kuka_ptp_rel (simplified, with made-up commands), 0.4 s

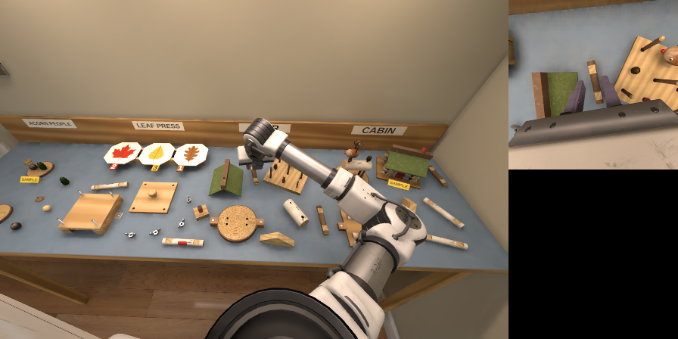R joints 38 74 -83 113 -120 86 46, 754 179 59, 37 17 -91, 43 -90 0, 31. Torso joints 668. Base. Camera 246 23 600, 66 20 -73, 29 -96 0

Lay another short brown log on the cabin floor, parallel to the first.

PTP_REL {A1 1.09, A2 -2.34, A3 -3.48, A4 -0.39, A5 -3.14, A6 -2.73, A7 -0.81}
